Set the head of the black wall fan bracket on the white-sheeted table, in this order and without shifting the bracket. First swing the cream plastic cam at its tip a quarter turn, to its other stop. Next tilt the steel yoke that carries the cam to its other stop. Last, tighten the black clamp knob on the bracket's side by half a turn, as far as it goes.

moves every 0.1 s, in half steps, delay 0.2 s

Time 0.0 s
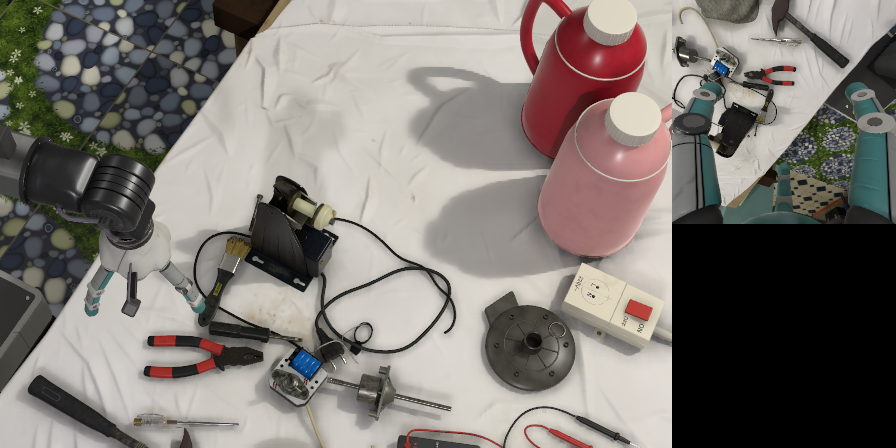C563 R443849404500600500411500546142t500418647i571541647m429541647e419788410

hold
R504500501499500501500t500504500i497498500m503498500
R513500504495502503500t500507500i494497500m506497500
R530500508489504506500t500510500i491495500m509495500
R548498516485506511500t500510500i491495500m509495500
R565494526478508513500t500509500i491495500m509495500
R580490534471512514500t500507500i491495500m509495500
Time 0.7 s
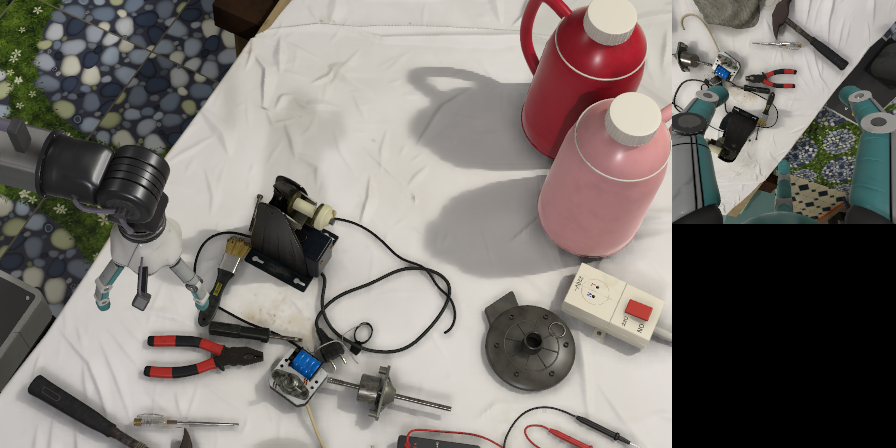C563 R447849405497600495412500548130t500427647i563537647m437537647e423788413

R589486542468514512500t500505500i491495500m509495500
R592482547467512510500t500505500i491495500m509495500
R589478553465512506500t500506500i491494500m509494500
R588474560465512503500t500507500i497498500m503498500
R586472566465512501500t500508500i497498500m503498500
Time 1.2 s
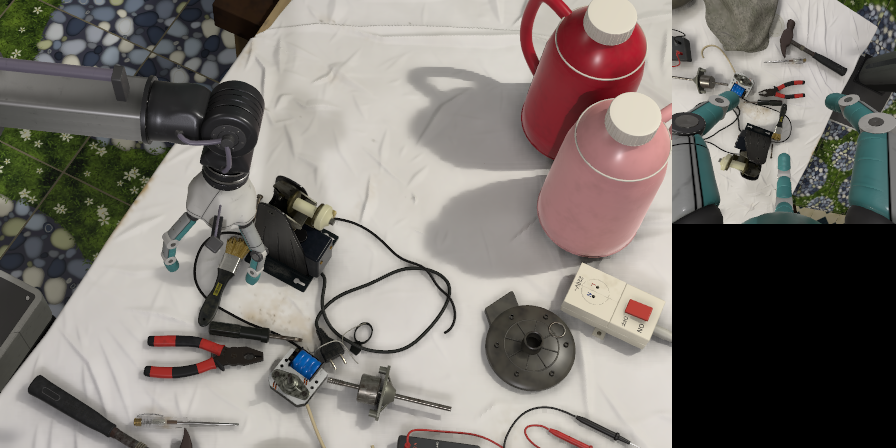C563 R469845414484594470417504556103t500437647i550529647m450529647e451788432

R582468571466512499500t500505500i500500499m500500499
R576468574467512498500t500496500i498499500m502499500
R574466577468510493500t500497500i499500500m501500500
R569466578470508492500t500502499i498499500m502499500
R564466579471508490500t500506500
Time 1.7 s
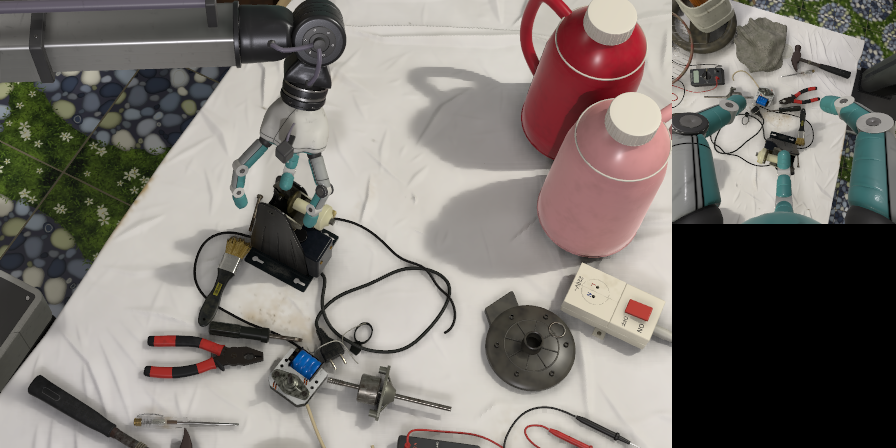C563 R490837431480581445424523561093t500443647i546527647m454526647e476788460

R552472565475508491500t500502500
R535480548484504494500t500501500i498499500m502499500
R518488527491502498500t500501500i500499500m500499500
R508494512496502499500t500501500i498499500m501499500
R503496505t500501500i499499500m501499500
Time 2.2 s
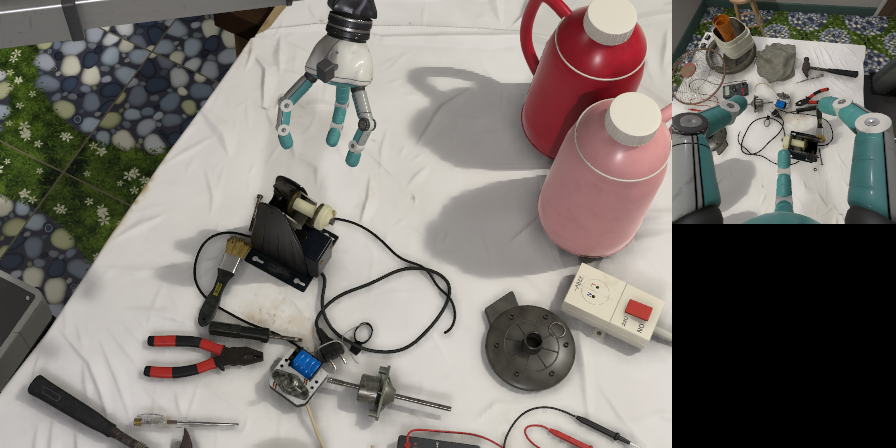C563 R504830447482569430430541559088t500446647i544526647m456526647e491788485

Ri500501500m500501500
Rt500502500i501501500
Rm499501500
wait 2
R500500500
R500506500e497506500
R500516500e497516500
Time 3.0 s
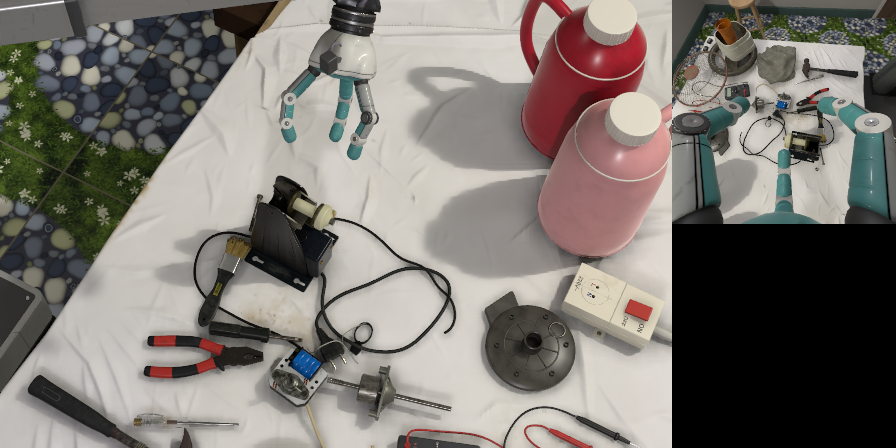C563 R504829448481568429431542559087t500449647i544526647m456526647e492788487

R500528500e497528500
R500538500e497538500
R500548500e497544497
R500556500e497546495
R500558500e497546495
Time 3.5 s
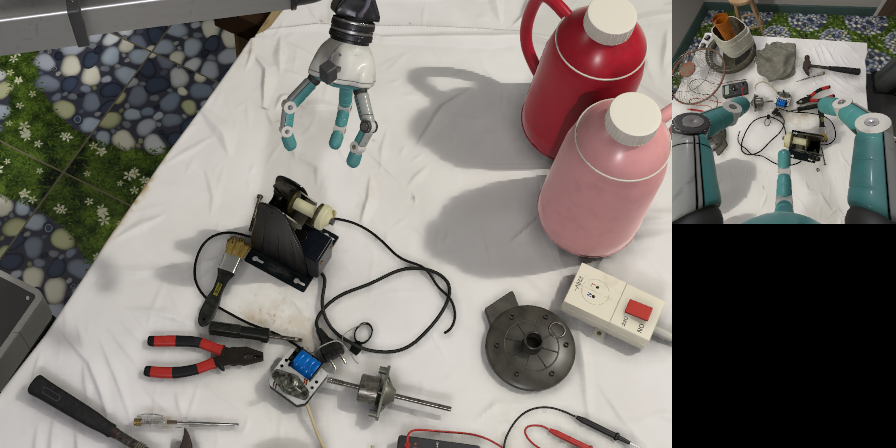C563 R504836448481568429431542559087t500449647i544526647m456526647e492793487

R500556500e497546497
R500552500e497546500
R500552500e497546500
R500552500e497546500
R500552500e497546500
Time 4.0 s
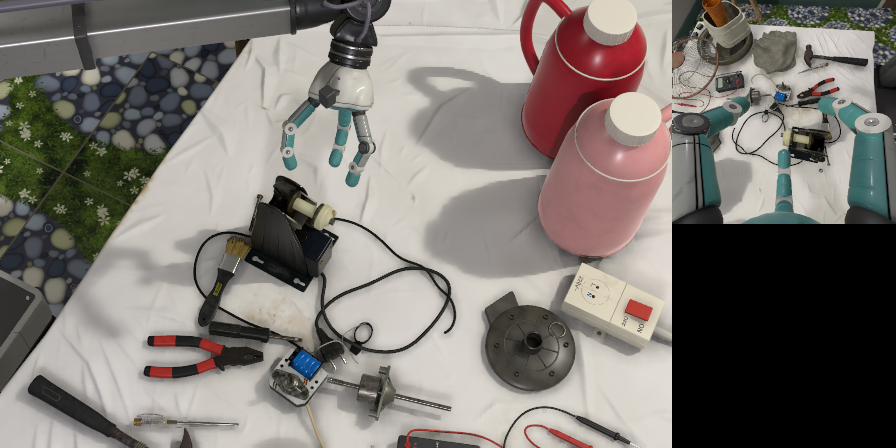C563 R504849448482570430431541559087t500449647i544526647m456526647e492805486

R500550500e497546500
R500554500e497546500
R500552500e497546500
R500552500e497546500
R499552501e497546500
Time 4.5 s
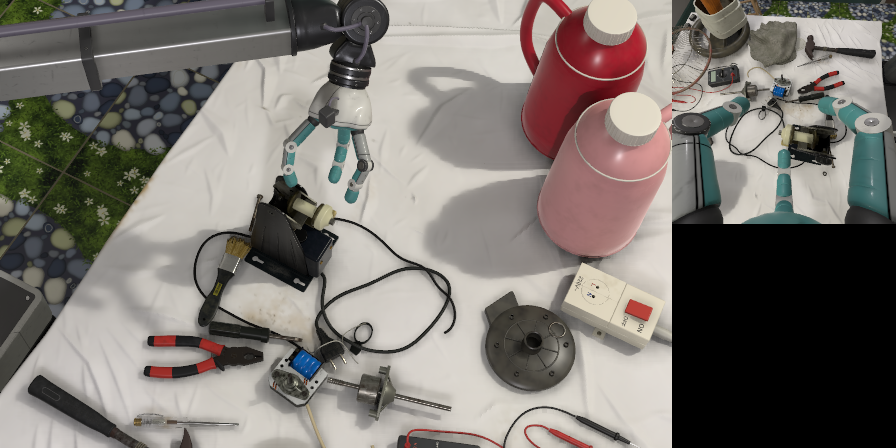C563 R505862448482570431431541559087t500449647i544526647m456526647e492818486

R499552501e497546500
R500550500e497546500
R500550500e497546500
R500550500e497546500
R500544500e497546503
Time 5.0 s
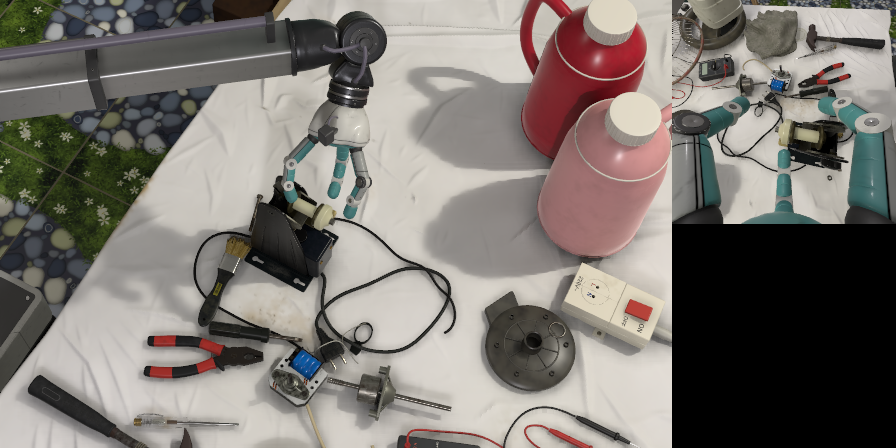C563 R504874448481569430431541559087t500449647i544526647m456526647e492830486

R500532500e499538504
R500520500e499522504
hold
hold
hold
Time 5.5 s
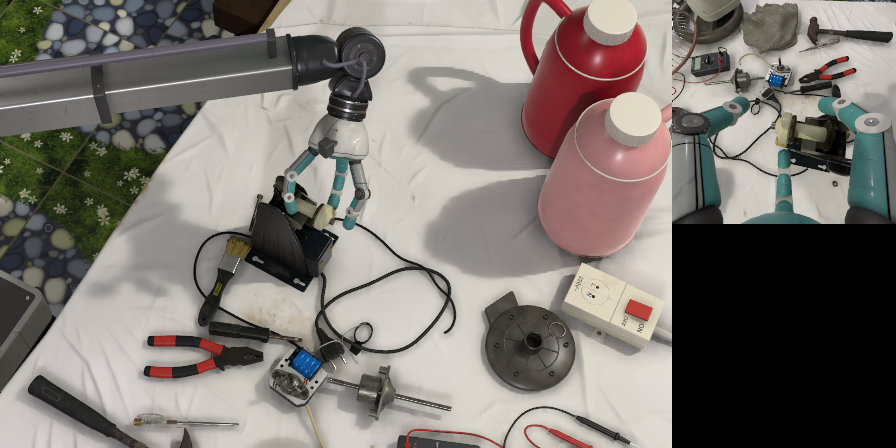C563 R504883448481568429431542559087t500449647i544526647m456526647e492841487

R505500497501498499500
R510504495501496499500
R505508486504496498500
R495510479507498498500
R492508479506500500500
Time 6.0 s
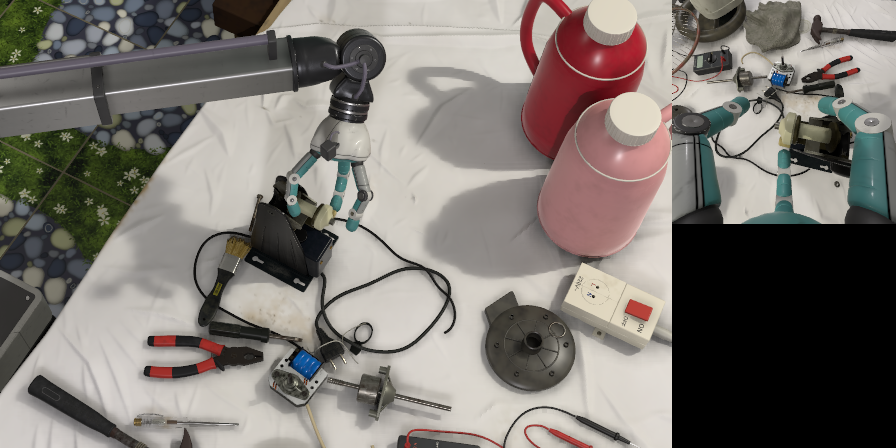C563 R506883448483569430430542558087t500449647i544526647m456526647e492841486

R495504488
R497502495
R497500497
hold
hold
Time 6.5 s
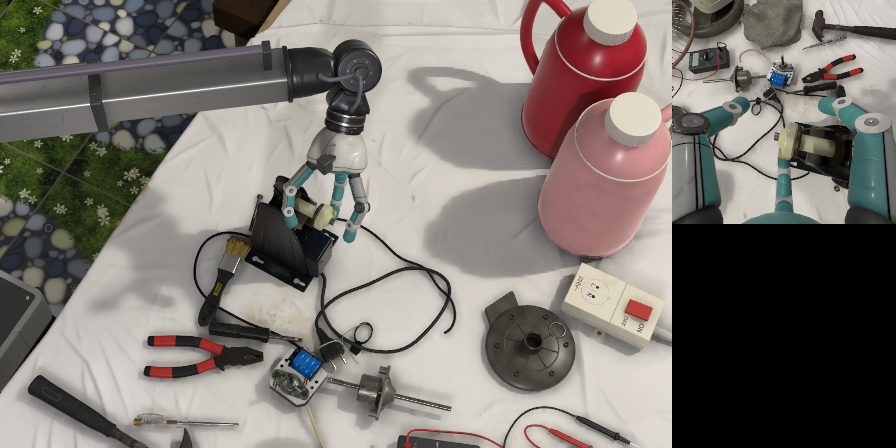C563 R504885444483571432430540559087t500449647i544526647m456526647e490841482

hold
R501496501497498500500
R503492503494498500500
R503488508492496500500
R503482511489496503500
R506478514486496504500m501499500
R508476515485496502500
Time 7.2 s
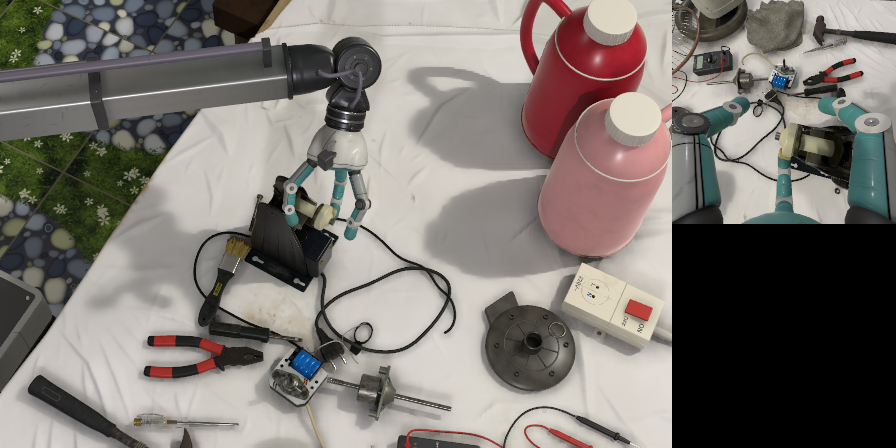C563 R505883445484569429429542556087t500449647i544526647m455527647e490841484

R505474515485496502500
R503472511483494504500
R502472507483494504500m502498500
R499474504485494502500
R497478500487494502500
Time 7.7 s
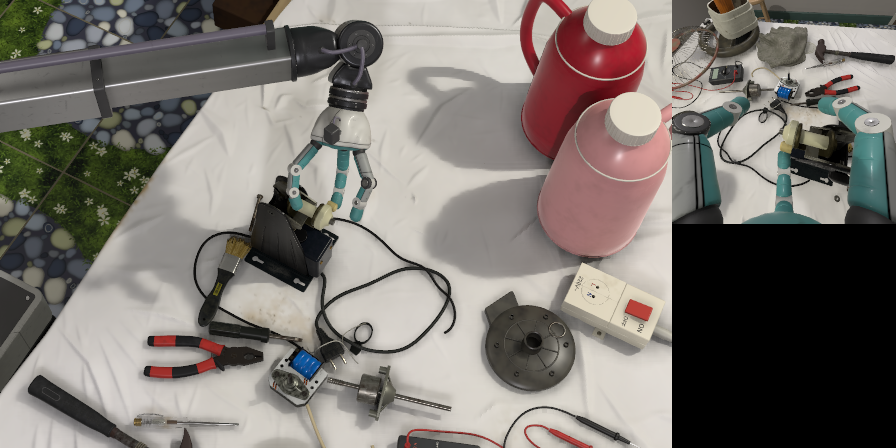C563 R506876448486558420425547547087t500449647i544526647m454526647e491841492

R497480497489496501500m502499500
R498486496492498500500
R497492497
hold
R499498499
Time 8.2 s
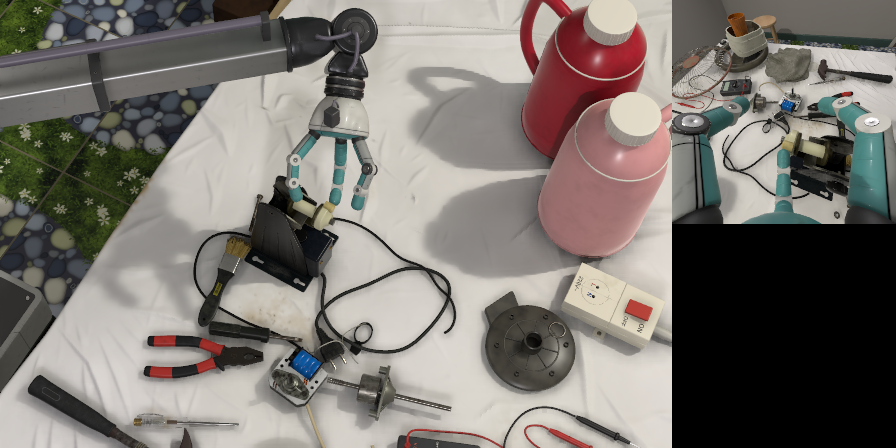C563 R506871448488549414423550539087t500449647i544526647m455525647e489841495

Rm502500500
hold
R503502503
R505508507506502500500m502500500
R505522507513504498500
R503534500520506496500m500501500
R498546493528508493500
